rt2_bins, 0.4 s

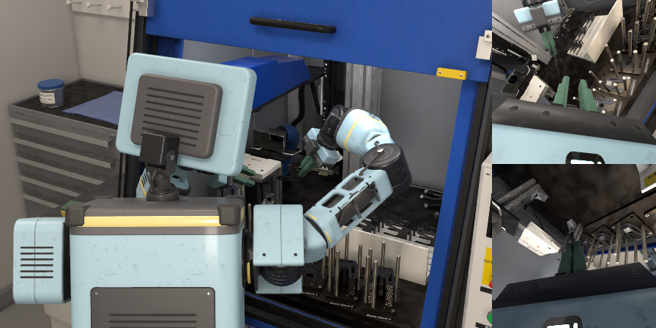R 590 -315 238, 21 53 -82, -81 -38 -46, 2. L 457 -171 281, 43 -72 -55, -75 6 -66, 19. Base. Camera -1247 -243 1083, 91 4 -41, 4 -100 -2

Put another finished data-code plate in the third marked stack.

0 97 200 137 149 93 191 254 132 129 136 126 140 124 210 128 128 128
